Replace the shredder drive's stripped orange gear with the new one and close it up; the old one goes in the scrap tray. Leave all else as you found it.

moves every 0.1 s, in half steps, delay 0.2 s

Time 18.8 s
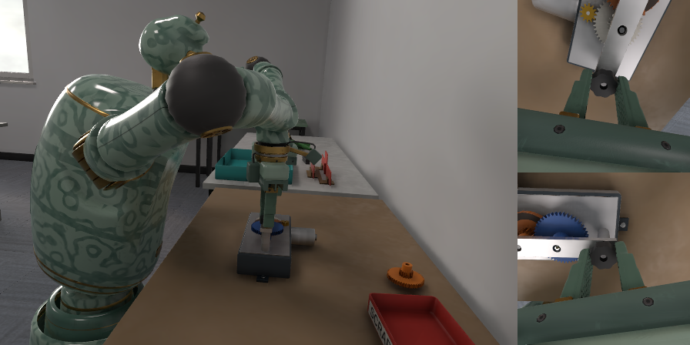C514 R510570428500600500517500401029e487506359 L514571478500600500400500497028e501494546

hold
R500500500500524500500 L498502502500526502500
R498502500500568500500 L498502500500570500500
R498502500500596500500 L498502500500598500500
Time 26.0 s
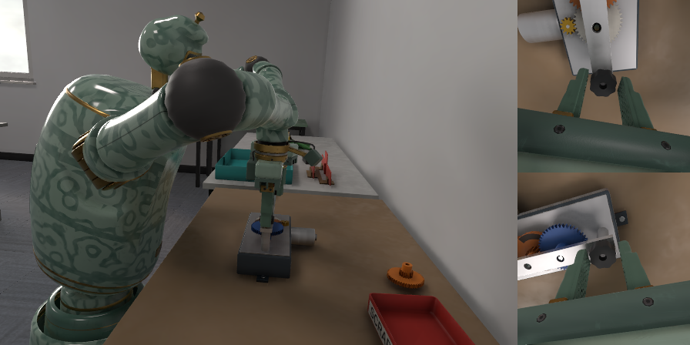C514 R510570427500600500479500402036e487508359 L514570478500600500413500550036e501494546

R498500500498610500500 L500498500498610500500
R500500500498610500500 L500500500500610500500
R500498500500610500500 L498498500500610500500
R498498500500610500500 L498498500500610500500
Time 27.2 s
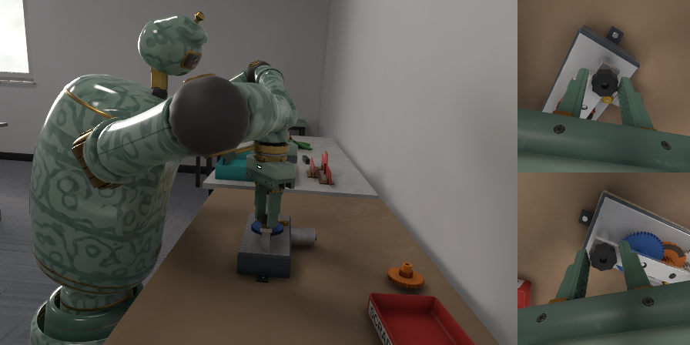C514 R510570427500600500458500591036e489513358 L514570478500600500599500513036e503497547

R498498500498610500500 L496498501500610500500
R500500502498610500500 L498498500500608500500
R500500500500610500500e502506502 L500498500498610502500
R498498500500610500500 L500498500500610502500
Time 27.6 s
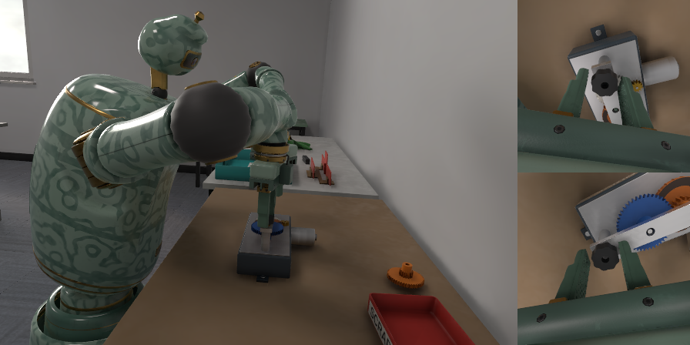C514 R510570427500600500529500596036e489514358 L514570478500600500583500444036e504498547

R498498500500610500500 L498498500500608500500
R498498500498606500500 L498500500500606500500
R498498500498590500500 L500500500500590500500
R500500500500570500464 L500498500500570500464
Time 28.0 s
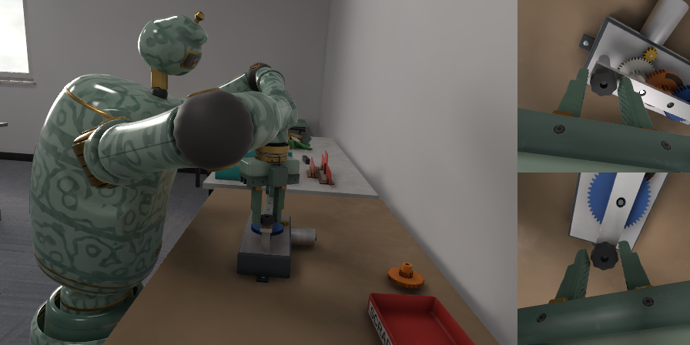C514 R510570428500600501594500533036e490517358 L514570478500600500504500400036e504498548

R498500500500540500500 L498498500500540500500
hold
hold
R496498501500492500500 L498498498500492500500
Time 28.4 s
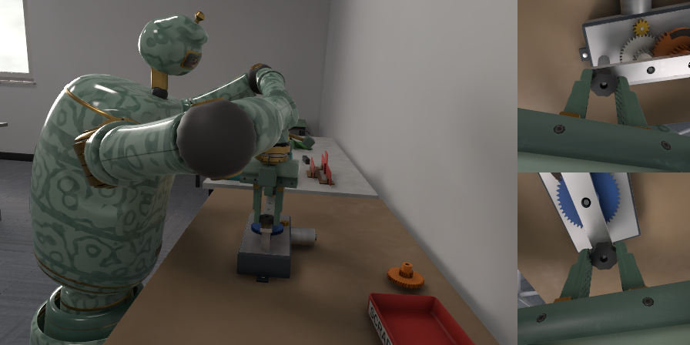C514 R510570427500600500598500481029e491519358 L514570478500600500454500411028e504499548

R496496501500452500500 L498498498500454500500
R496494501500410500500e494482501 L498496498500412500500e496492499
R496492501500392500500 L498494500500394500500
R496492501500390500500 L498492500500390500500
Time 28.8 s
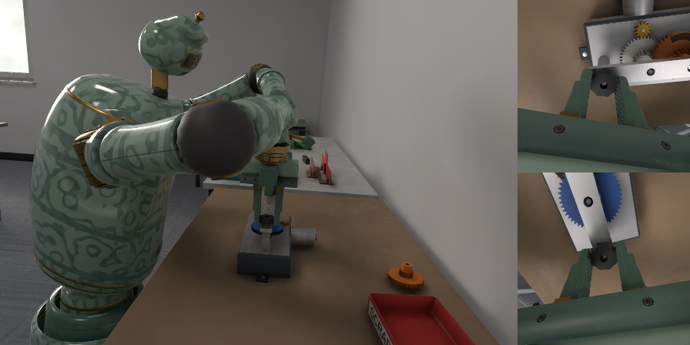C514 R510570427500600500599500487029e491518358 L514570478500600500459500409028e504499548

R496490501500388500500 L498492500500388500500
R496490501502386500500 L498492500500390498500
R496490501502388500500 L498492500502390500500
R496490501500388500500e494482501 L498492500502390500500e495490495
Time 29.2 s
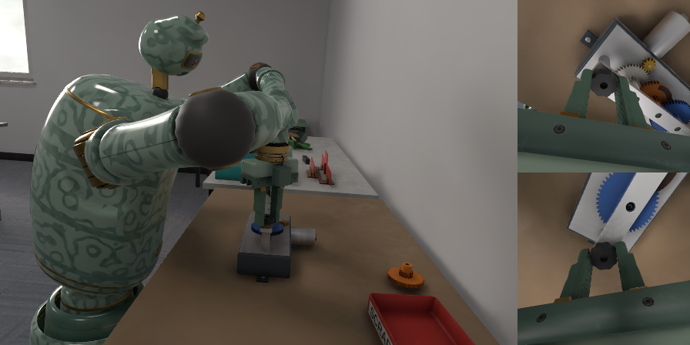C514 R510570428500600500580500560029e490515358 L514570478499600500536500407028e504498548

R496490501500388500500e492480501 L498492500502390498500e494488499
R496490501502388500500e494486501 L498492500502390500500e493488497
R496490501502388500500e494488501 L498492500502390500500e495490495
R496490501502388500500 L498492500502390500500
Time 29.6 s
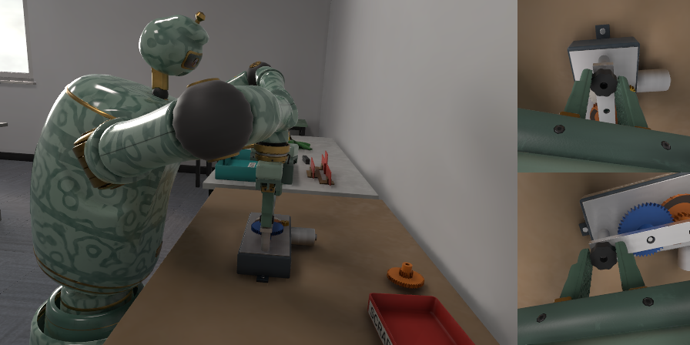C514 R510570428500600500499500600029e489513358 L514570478500600499596500473028e503497548

R496490501502386502500 L496492501502390500500
R496490501502388502500 L496492501502390500500
R496490501502388500500 L496492501502388500500
R496490501502390500500 L496492501502390500500
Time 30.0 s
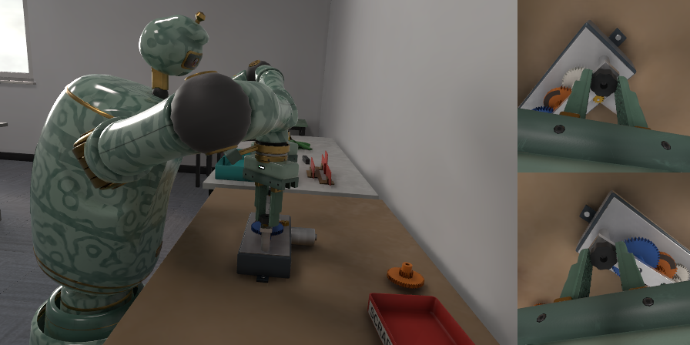C514 R510570428500600500425500566029e489511359 L514570478500600499585500553028e503496547

R496492501502390500500e494486501 L496492501502390500500e493488495
R496492501502390500500e492484501 L496492501502390500500e491484495
R496492501502390500500 L496492501502390500500
R496492501500390500500 L496492501502390500500
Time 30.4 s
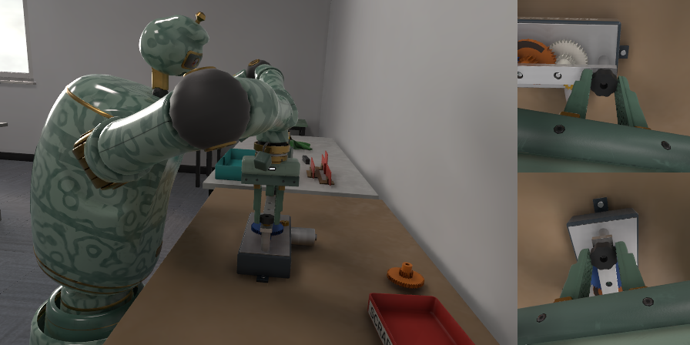C514 R510570428500600500401500489029e488510359 L514570478500600499518501598028e502495547

R496492501500390500500 L496492499502390500500
R496492501502390502500 L496492499500390500500
R496492501502390502500 L496492499500390500500e493488495
R496492501502392500500 L496492499500392502500e493488493
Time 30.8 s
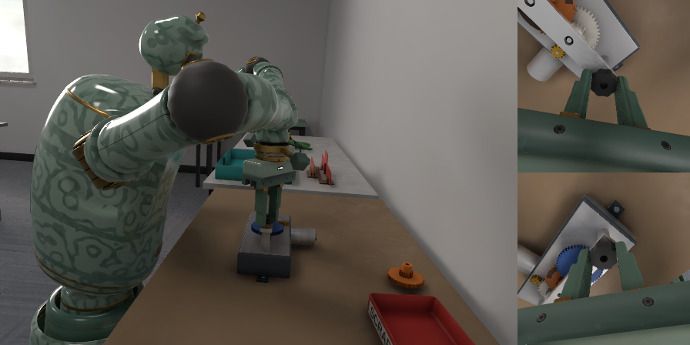C514 R510570428500600500441500419029e487508359 L514570478500600500440501580028e501494546

R496492501502410500500 L496492499500410502500e491486495
R496492501502430500500 L496492499500430500500e493490497
R496492501502460500500 L496492499500460500500
hold
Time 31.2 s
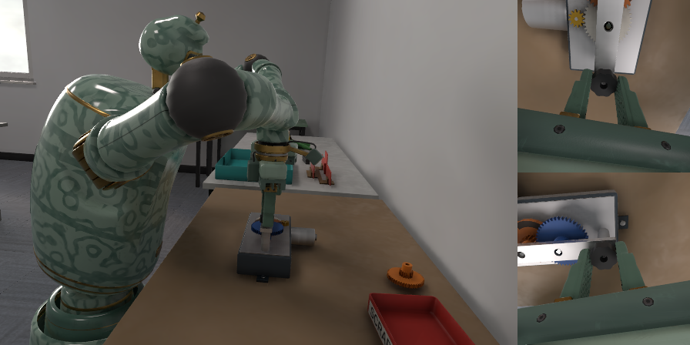C514 R510570428500600500514500401029e487507359 L514570478500600500401500515028e500492545

hold
R496492501500500500510 L498492498500500500510
R496492501500500500507 L498492498500500500508
hold
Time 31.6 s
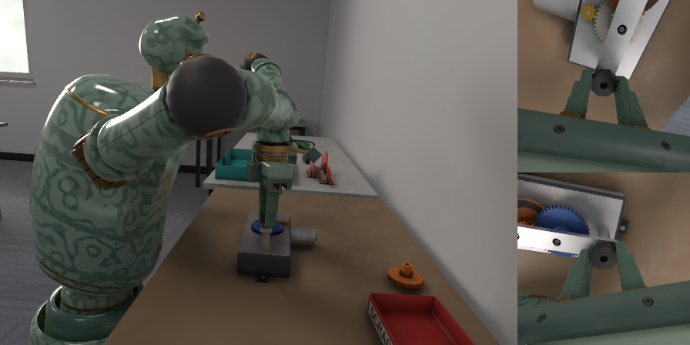C514 R510570428500600500531500405029e487507359 L514570478500600500400500497028e500491545

hold
R500500498502508500500 L498502502500508502500
R498500498500546500500 L498500500500548500500
R498502500500586500500 L498500500500588500500
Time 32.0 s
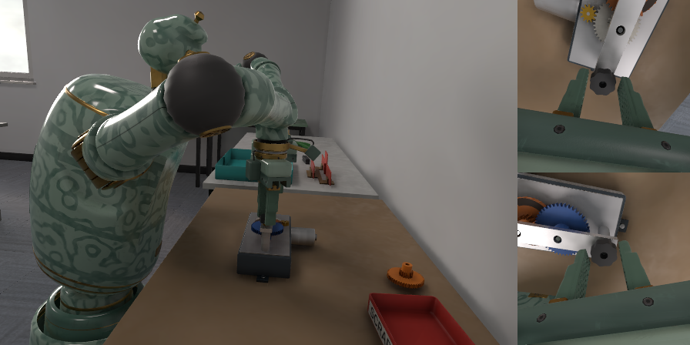C514 R510569428500600500531500405036e487506359 L514569478500600500400500497036e499491545

R500504502500606500500e502504500 L498504500500606500500
R500502500498610500500 L498504500500608500500
R498500500498610500500 L498500500500610500500
R498500500500610500500 L498498500500610500500
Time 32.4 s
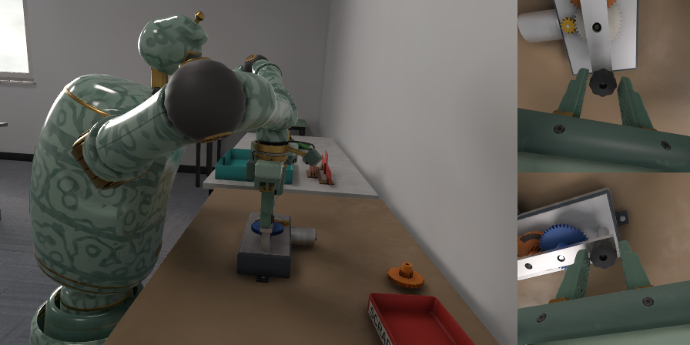C514 R510570428500600500477500403036e487508359 L514570478500600500413500550036e501493546

R498500500500608500500 L500498500500610500500
R498498500500610500500e500504498 L500498500500610500500
R498498500498610500500 L498498500498610500500
R500498500498610500500 L498500500498608500500
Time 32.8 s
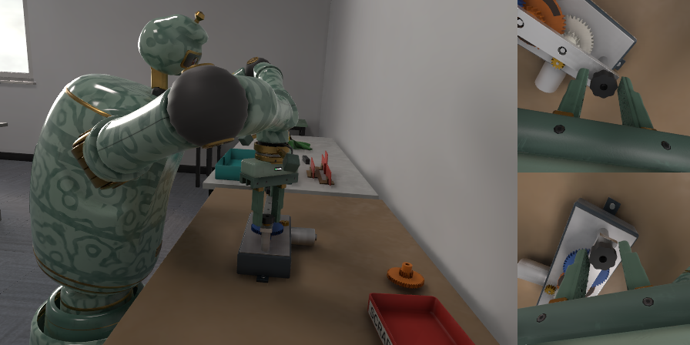C514 R510570428500600500413500450036e488510359 L514570478500600500478500597036e502495546

R500498500500610500500 L498500500500610500500
R498498500500610498500e500504498 L500498500500610500500
R498498498498610500500 L500498500500610500500
R498498500498608500500 L498498502500610500500
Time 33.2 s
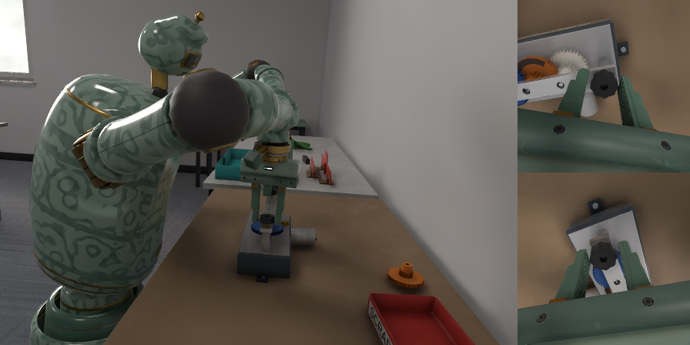C514 R510570428499600500402499521036e488511358 L514570478500600500548500588036e503496547

R500500500500610500500 L498498500498610500500
R498500500500610500500 L498498500498608500500
R498498500498610500500e502502500 L498500500500610500500e498496498
R498498500498610500500 L498500500500610500500
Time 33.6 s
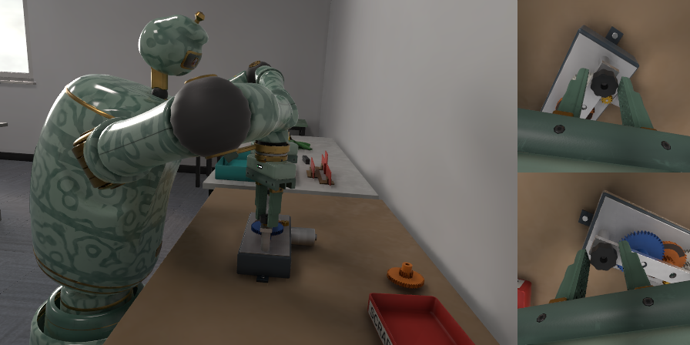C514 R510570427500600500458500591036e489513358 L514570478500600500599500513036e503497547

R500498500498608500500 L500498500500610500500
R500500500500608500500 L500498500500608500500
R498498500500610500500 L500498500500610500500
R498498500498610500500e502504498 L498498498500610500500
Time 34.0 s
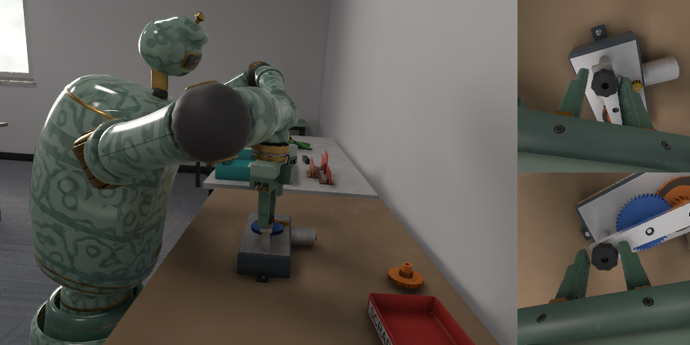C514 R510570427499600500539500592036e489514358 L514570478500600500577500436036e503497547

R498498500498610500500 L498498500498610500500
R498500500498608500500 L498500500500608500500
R498500500500590500500 L500500500500590500500
R500498500500570500464 L500498500500570500464
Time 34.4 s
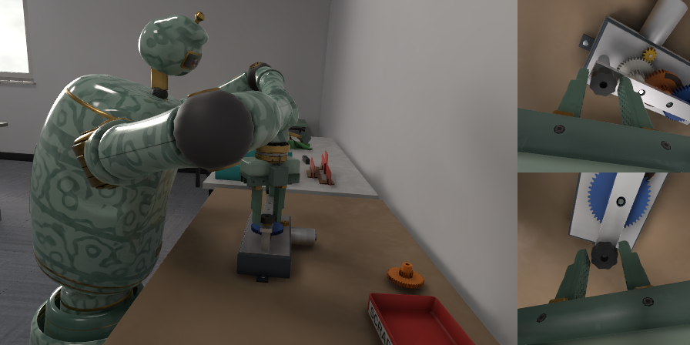C514 R510569427500600500590500543036e490516358 L514570478500600500515500401036e504498548

R498498500500540500500 L498498500500540500500
hold
hold
hold
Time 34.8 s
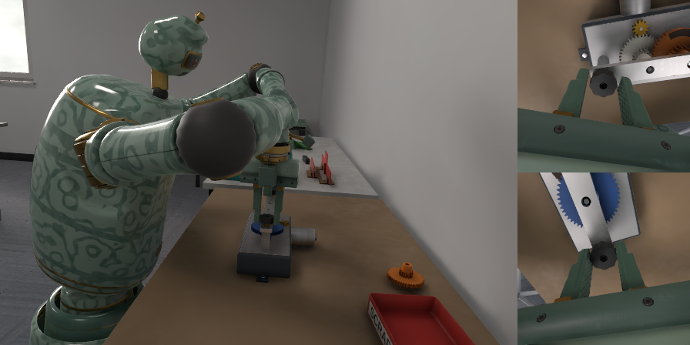C514 R510570427500600500598500481029e491519357 L514570478500600500454500411036e504499548

hold
R498498500500492500500 L498498500500492500500
R498496500500454500500 L498496500500454500500
R498494500500412500500 L498494500500412500500
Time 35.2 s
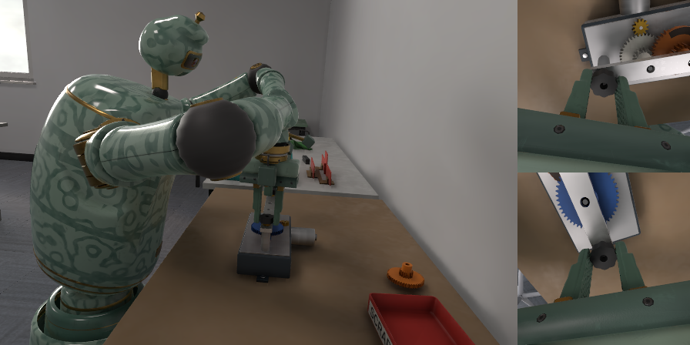C514 R510570427500600500598500480029e491519357 L514570478500600500453500412028e504499548

R496492501500392500500e494480503 L498492500500394500500e495492497
R496490501500390500500e494478503 L498490500500390500500e493488497
R496490501500390500500e496480501 L498490500500390500500
R496490501502390500500 L498490500502390500500
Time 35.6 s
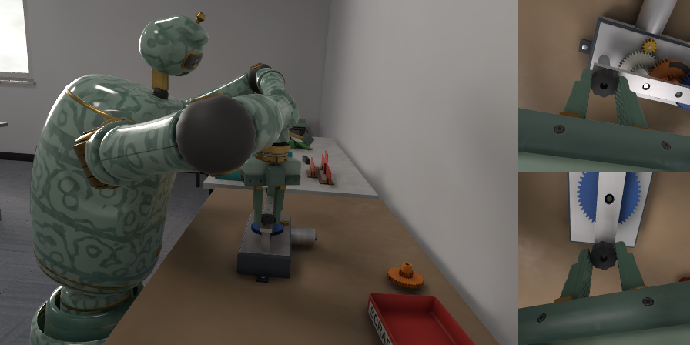C514 R510570427500600500594500534029e490517358 L514570478500600500506500400028e504498548

R496490501502390500500 L498490500502390500500
R496490501502390500500 L498490500500390500500
R496490501502390500500 L498490500500390500500
R496490501502390500500 L498490500502390500500e495490495
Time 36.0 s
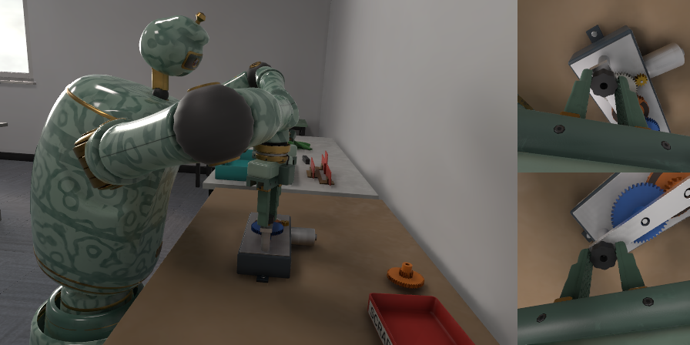C514 R510570427500600500538500592029e489514358 L514570478500600500577500437028e503497548

R496490501502390500500 L498490500502388500500e493486495
R496490499502392500500 L498490500502390500500e493488497
R496490499502390500500 L496490501502390500500e495492497
R496490499502390500500 L496490501502390500500e495492497
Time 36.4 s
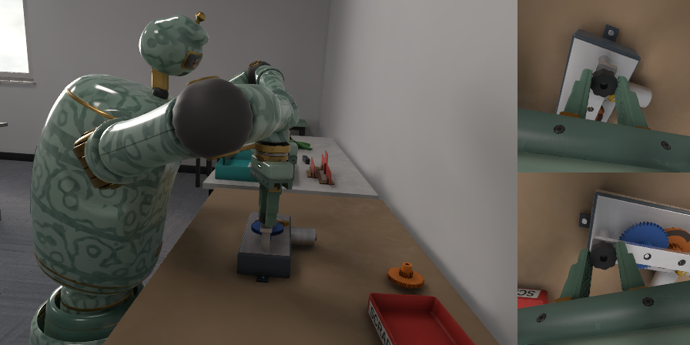C514 R510570428500600500458500591029e489512358 L514570478500600500599500514028e503496547

R496490499502390500500 L496490501500390500500e494490499
R496490499502390500500 L496490501500390500500e494490499
R496490499500392500500 L496490501502390500500e495490493
R496490499500392500500 L496490501502390500500e495490493
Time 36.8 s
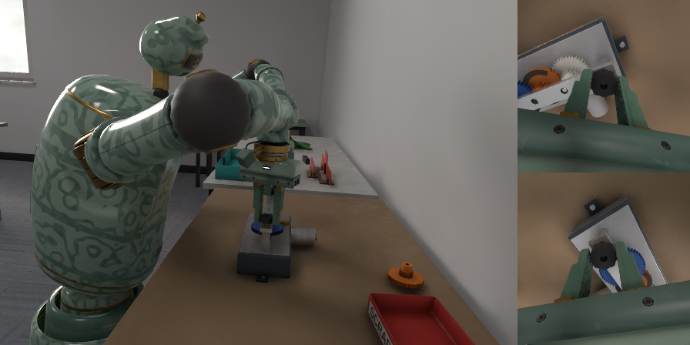C514 R510569428500600500404500529029e488511359 L514570478500600499556501583028e502495547

R498490498500390500500 L496490501500390500500e493490497
R498490498500390500500 L496490501500390500500e493490497
R498490498502390500500 L496490501500390502500e495492495
R498490498502390500500 L496490499500390502500e493488495
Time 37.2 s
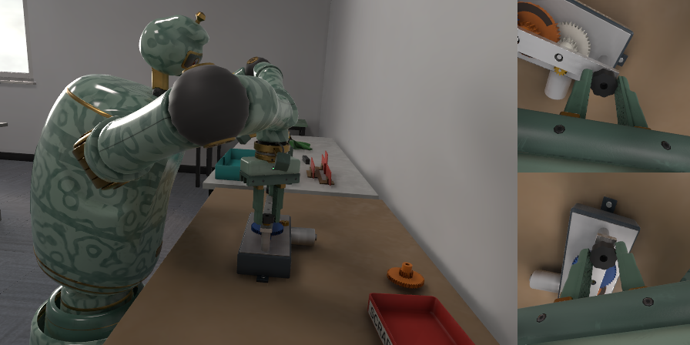C514 R510569428500600500414500450029e488509359 L514570478500600499477501597028e501494546

R498490498500390500500 L496490499500390500500
R498490498500392500500 L496490499502394500500
R498492500502410500500 L496490499500410502500
R498492500502430500500 L496490499500430500500
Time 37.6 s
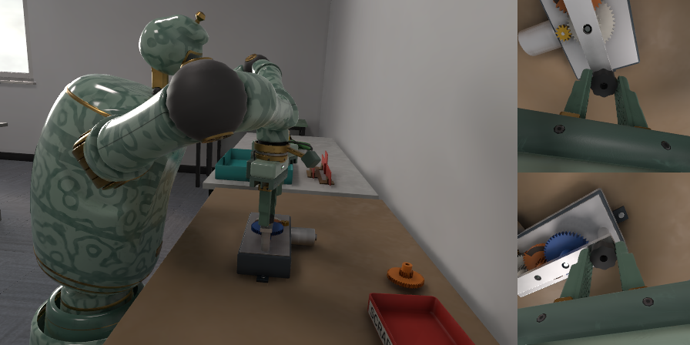C514 R510569428500600500479500402029e487508359 L514570478500600499412501548028e500492546

R498492500502460498500 L496490499500460500500
L496490499500486500500
hold
R498492500500500500500
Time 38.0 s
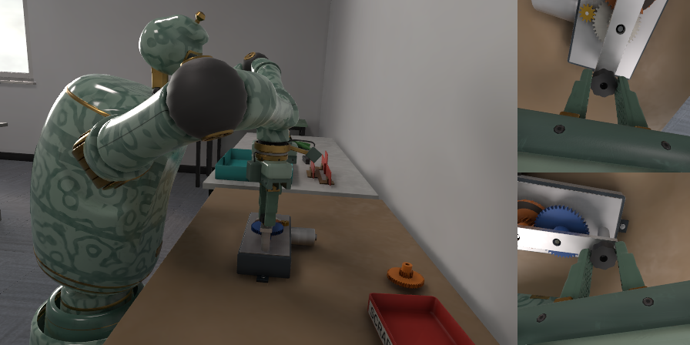C514 R510569428499600500529500404029e487507359 L514570478500600500400500500028e499491545

hold
hold
R498492500502500500510 L498490498500502500510
R498492500502500500508 L498490498500502500508
hold
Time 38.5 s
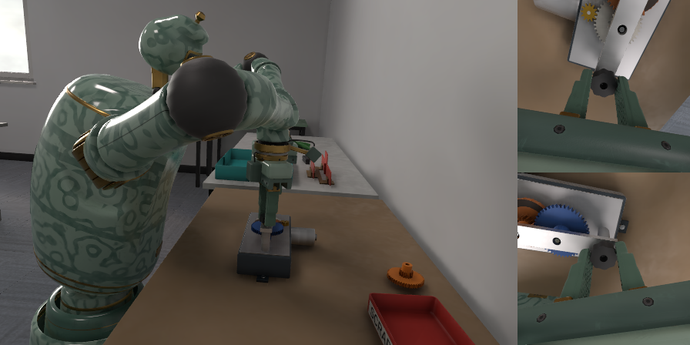C514 R510569428499600500531500405029e487507359 L514570478500600500400500497028e499491545

hold
R498500500498508500500 L498502502500508502500
R498500498498546500500e498494502 L498502500500546500500
R498502500500586500500 L498502500500586500500
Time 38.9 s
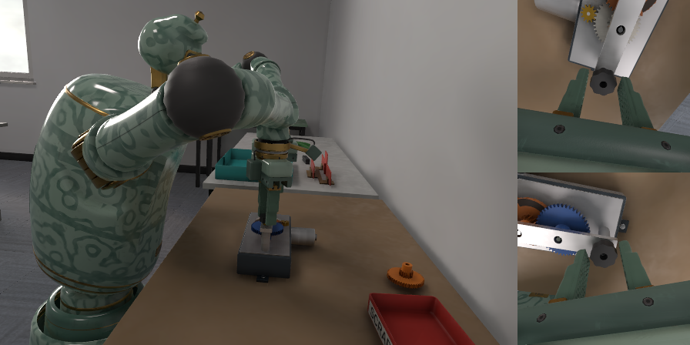C514 R510569428500600500531501405037e487507359 L514569478500600500400500498036e499490545

R498502500500606500500 L498504500500606500500
R498502500500610500500 L498504500500610500500
R498502500498612500500 L498500500500612500500
R498500500498610500500 L498498500500610500500
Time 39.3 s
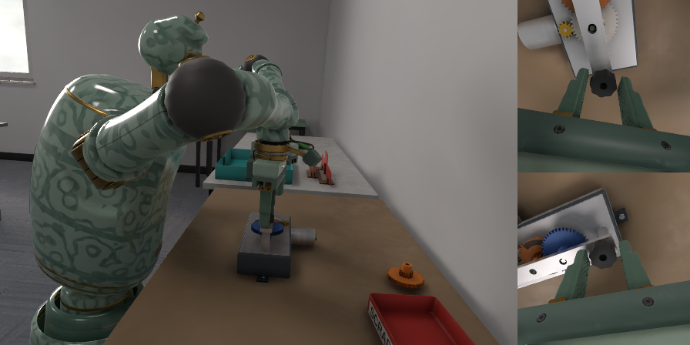C514 R510569427500600500478500402037e487508359 L514570478500600500413500549036e500492545

R500498500500608500500e500504498 L498498500500608500500
R500498500500610498500 L500498500498610500500
R498498500498610500500 L500498500498610500500
R498498500498610500500 L498498502500610500500e500500500
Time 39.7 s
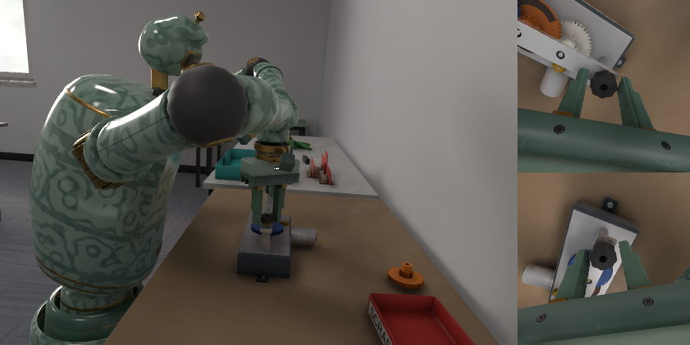C514 R510569427500600500408500460037e488509359 L514570478500600500488500599036e502494546

R498498500500610500500 L498500500500610500500
R498498500500610500500e500502500 L498498498500608500500
R500498500498610500500 L498498500498610500500
R500498500498610500500 L500498502498610500500
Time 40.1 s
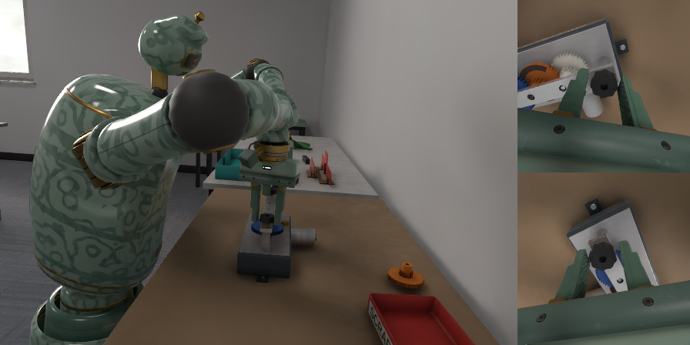C514 R510569428500600500409499541037e488511358 L514570478499600500565500576036e502495547

R498500500500610498500 L500500500500610498500
R498500500500610498500 L498498498500610498500
R498498500500610500500 L498498500500610500500
R498498500498610500500e504506499 L500498502500608500500
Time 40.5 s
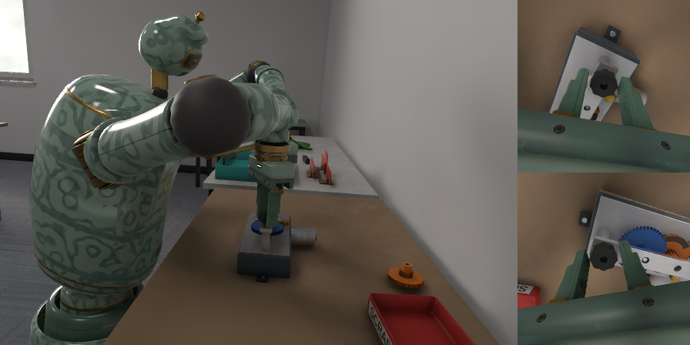C514 R510570427500600500468500595037e489513358 L514570478500600500600500503036e503497547

R500498500498608500500 L500500500500608500500
R498498500500608500500 L498498498500610500500
R498500500500610500500e502508498 L498498500500610502500
R500500500500610500500 L498498500500610500500
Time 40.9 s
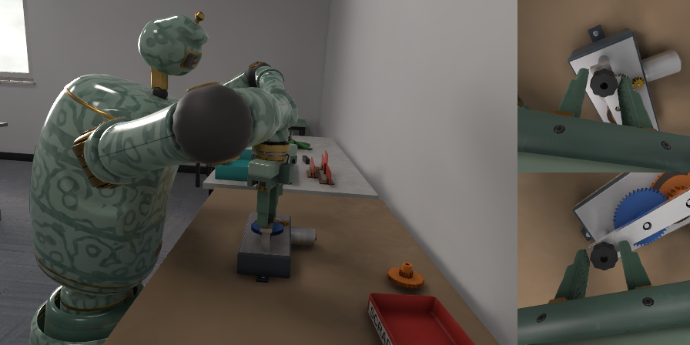C514 R510569428500600500548500588037e490515358 L514570478500600500570500429036e503497548

R498498500498610500500 L498500500500610500500
R498498500498608500500 L498500500500608500500
R500498500500592500500 L500498500500592500500
R498500500500570500464e500502498 L500498500500570500464
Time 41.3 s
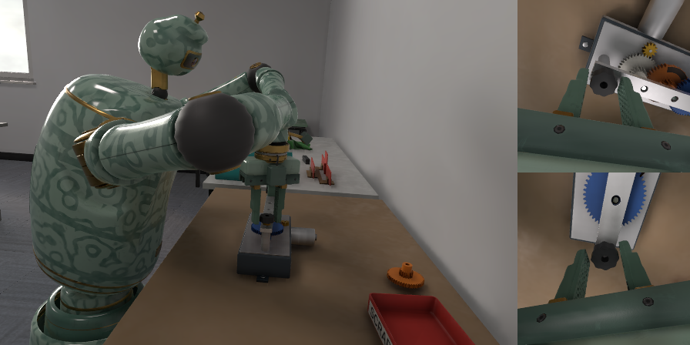C514 R510569427500600500597500523037e490517358 L514570478500600500495500400036e504498548

R498498500500540500500 L498498500500540500500
L498498500
hold
R498498500500492500500 L498498500500492500500
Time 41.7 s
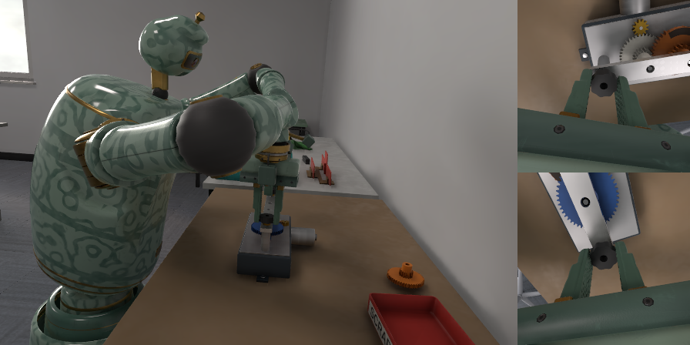C514 R510569427500600500598500481029e490518358 L514570478500600500454500411028e504499548

R498496500500454500500 L498496500500454500500e496492499
R496494501500412500500 L498494500500412500500
R496492501500394500500 L498492500500394500500
R496492501500390500500 L498490500500390500500
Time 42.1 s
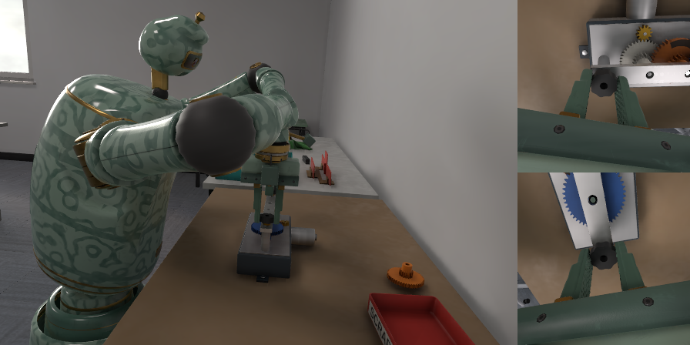C514 R510569427500600500600500503029e490517358 L514570478500600500475500403028e504498548

R496492501500390500500 L498490500500390500500
R496492501500390500500 L498490500500388500500e493488497
R496492501502390500500 L498490500502390500500
R496492501502390500500 L498490500502390500500
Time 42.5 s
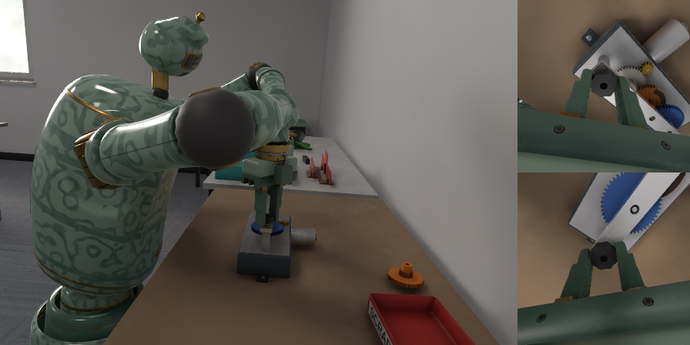C514 R510569427500600500573500569029e490516358 L514570478500600499545500411028e504498548

R496492501500388500500e494482503 L498490500500388500500
R496492501500390500500e494482503 L498490500500390500500
R496492501502390502500e494488499 L498490500502390500500
R496492499502390502500 L498490500502390500500
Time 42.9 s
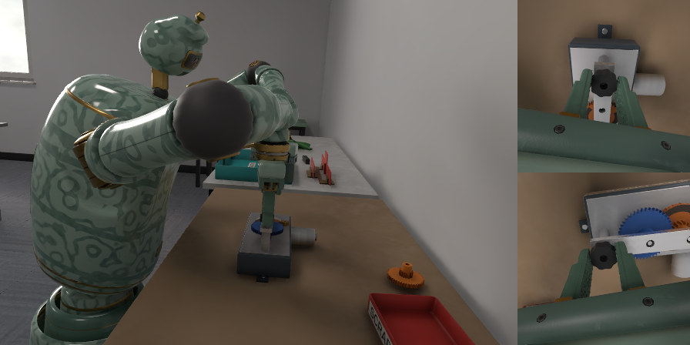C514 R510569428500600500488500599029e489513358 L514570478500600499599500484028e503497548

R496492499502390500500 L496490501500390500500
R496492499502390500500 L496490501500390500500
R496492499502390500500 L496490501502390500500e493488495
R496492499502392500500 L496490501502390500500e491484495
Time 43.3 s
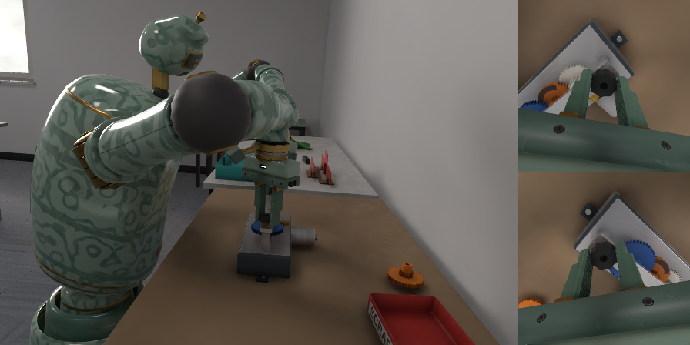C514 R510569428500600500418500558029e489511358 L514570478500600500579500562028e502496547

R496492499502392500500 L496490501500390500500e493490497
R496492499500390500500 L496490501502390500500e491486497
R498492498500388500500 L496490501502390500500
R498492498500390500500 L496490501500390500500
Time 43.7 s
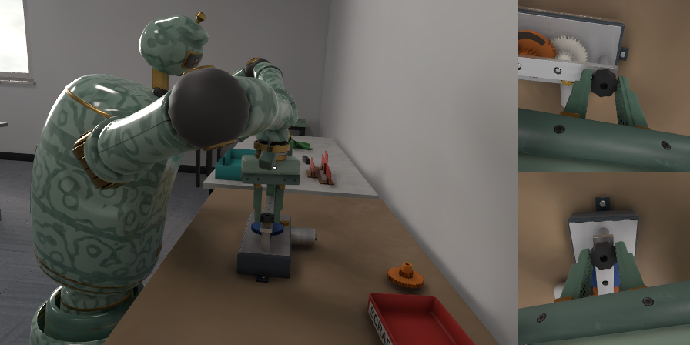C514 R510569428500600500402500479029e488510358 L514570478500600499507501600028e502494547

R498492498500392500500e495484505 L496490501500390500500
R498492498500390500500 L496490499502390500500
R498492498500390500500 L496490499502390500500
R498492498502394500500 L496494501500394500500
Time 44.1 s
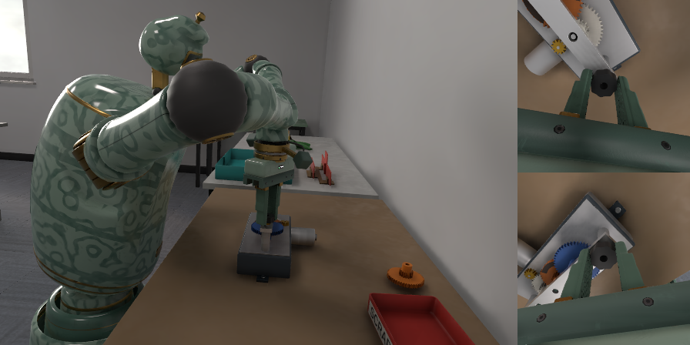C514 R510569428500600500441500420029e487508359 L514570478500600499439501580028e500493546

R498496500500408502500 L498500500498408502500e491488497
R498498500500428500500 L498500500500430502500
R498498500500460500500 L498500500502462500500
L496500501500486500500
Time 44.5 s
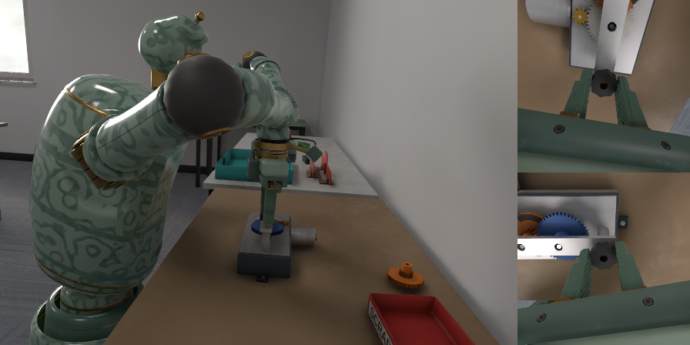C514 R510568427500600500520500402029e487507359 L514568478500600499400500508028e499490545

hold
hold
hold
hold
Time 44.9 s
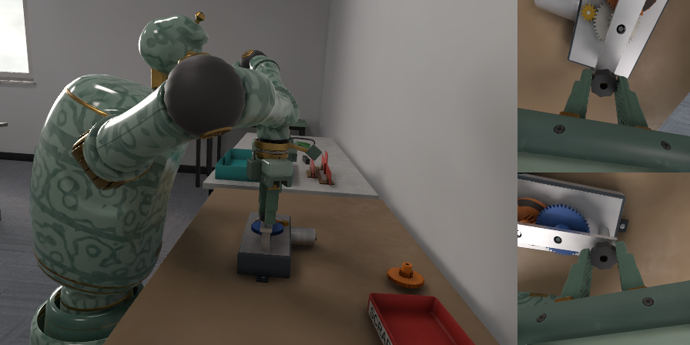C514 R510568427499600500531500405029e487507359 L514569478500600500400500497028e498489544

R498496500
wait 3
R498474498 L498474500
R497454494 L501450504
R494456477500506498500 L507450517
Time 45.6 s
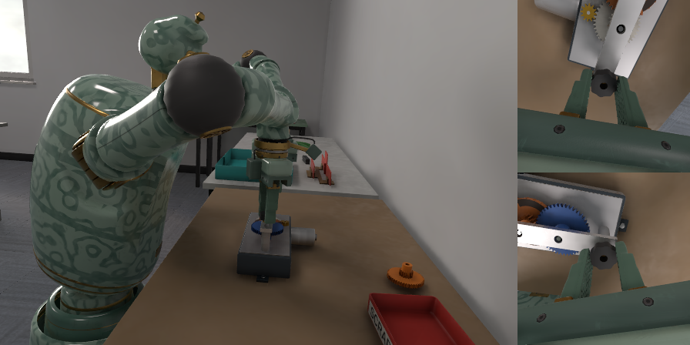C514 R510568428499600500531500405029e487507359 L514569478500600500400500497028e498489544

R493474457500514500500 L517470532
R493506436500524500500 L528512544
R491532422498532500500 L534550555
R490542415498534500500 L536570559
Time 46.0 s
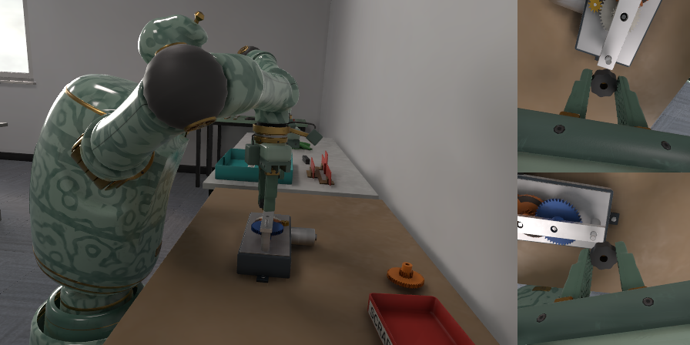C514 R509560424500600500528500404029e481505355 L515560481500600499400500497028e495486549

R488544415498532500500 L534576559
R488546415498534500500 L532578558
R488550417498536500500 L532574556
R489558423498532500500 L526566544
